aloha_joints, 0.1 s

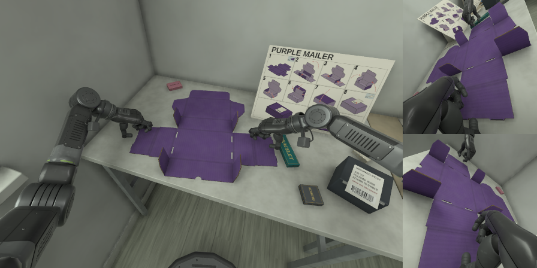R joints 68 51 -73 86 99 -49 -38, 537 -204 23, 4 7 -100, 47 88 8, 30, tips 16 16 107, 16 78 107, 6 43 74, -10 40 66, -21 39 60. L joints 46 28 -10 69 67 -91 -63, 562 281 20, 3 -6 -100, -37 93 -7, 29, tips 16 -16 107, 16 -78 107, 6 -44 74, -10 -40 66, -21 -39 59. Torso joints 257. Base. Head 3 44. Camera 110 4 544, 67 4 -75, 5 -100 0
[0.797, 0.495, -0.175, 1.201, 1.172, -1.592, -1.103, 0.30, 0.016, -0.016, 0.107, 0.016, -0.078, 0.107, 0.006, -0.044, 0.074, -0.010, -0.040, 0.066, -0.021, -0.039, 0.059, 1.186, 0.896, -1.282, 1.510, 1.725, -0.859, -0.672, 0.31, 0.016, 0.016, 0.107, 0.016, 0.078, 0.107, 0.006, 0.043, 0.074, -0.010, 0.040, 0.066, -0.021, 0.039, 0.060, 0.257, 0.000, 0.000, 0.000, 0.052, 0.768]

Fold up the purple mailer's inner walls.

[0.796, 0.496, -0.174, 1.198, 1.173, -1.591, -1.107, 0.30, 0.016, -0.016, 0.106, 0.016, -0.077, 0.107, 0.006, -0.044, 0.074, -0.010, -0.040, 0.066, -0.020, -0.039, 0.059, 1.112, 0.922, -1.222, 1.510, 1.817, -0.791, -0.785, 0.30, 0.016, 0.016, 0.107, 0.016, 0.077, 0.107, 0.006, 0.044, 0.075, -0.010, 0.040, 0.067, -0.021, 0.039, 0.060, 0.257, 0.000, 0.000, 0.000, 0.053, 0.768]
